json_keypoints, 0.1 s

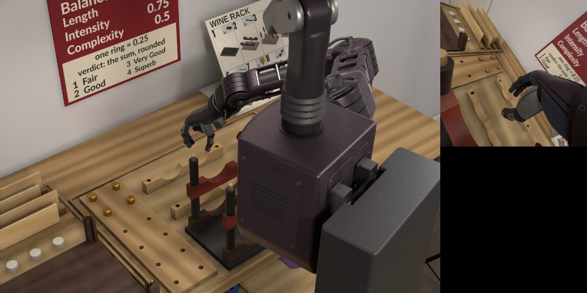R 488 -270 196, -1 1 -100, 98 20 -1, 33, tips 13 16 104, 20 62 105, 5 63 105, -8 34 56, -18 33 50. Base. Camera -387 739 1209, 50 -62 -61, -78 -62 -1
{"arm": {"points": [489.1, -271.2, 315.8, 461.6, -275.2, 196.1, 513.7, -264.6, 195.6], "thumb": [12.6, 16.5, 104.3], "index": [20.1, 62.1, 105.2], "middle": [5.0, 62.5, 105.4], "ring": [-8.2, 33.9, 55.7], "little": [-17.5, 32.9, 50.2]}, "base": [0.0, 0.0, 0.000]}

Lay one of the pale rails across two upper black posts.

{"arm": {"points": [529.3, -292.8, 279.5, 501.8, -293.2, 159.6, 555.2, -290.9, 159.3], "thumb": [12.7, 16.6, 104.4], "index": [20.1, 62.2, 104.9], "middle": [5.0, 62.4, 105.5], "ring": [-8.2, 33.9, 55.8], "little": [-17.3, 32.9, 50.2]}, "base": [-0.1, 0.1, 0.000]}
